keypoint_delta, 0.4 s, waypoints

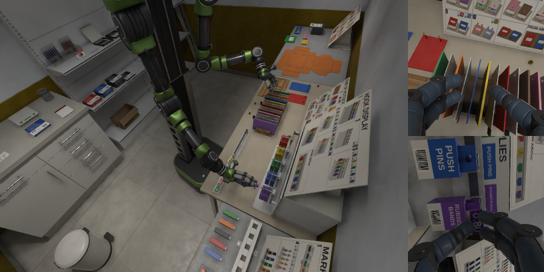R 130 842 379, 87 -6 -49, -5 -100 3, 5, tips 0 -11 145, 12 12 147, -12 11 147. L 370 781 1016, 60 77 -24, -37 0 -93, 36, tips 0 27 145, 12 -26 147, -12 -26 147. Base. Camera 996, -9 77 63, 99 12 0

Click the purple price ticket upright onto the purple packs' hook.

R515501491499492501500503501t500528483i500477488m500477488 L500500500498499497501500505t500500500i500500500m500500500 B500500500
